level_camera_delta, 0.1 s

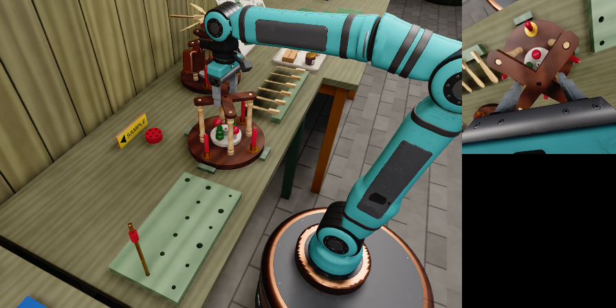R -17 555 846, 0 100 0, -55 0 -83, 74. Camera 742, 0 68 73, 100 0 0

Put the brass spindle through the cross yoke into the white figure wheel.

R497469491500499500500
